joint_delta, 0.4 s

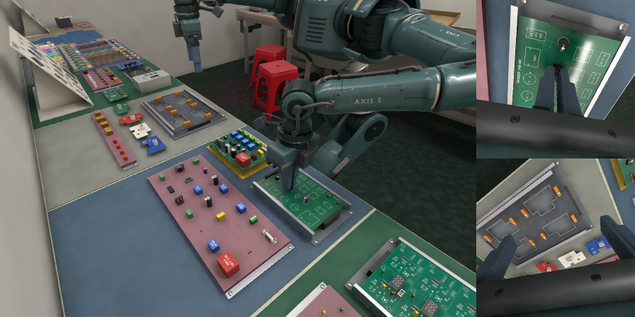R joints 98 14 -83 80 -83 101 -113, 484 -23 205, 0 0 -100, 0 100 0, 110. L joints 78 85 -89 117 84 -80 142, 354 399 38, 0 1 -100, -94 -34 0, 6. Torso joints 335. Base. Camera 572 768 454, -20 -75 -63, -96 29 -4

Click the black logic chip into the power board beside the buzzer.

R500495499492500501497500 L487493489490492520499494 T499
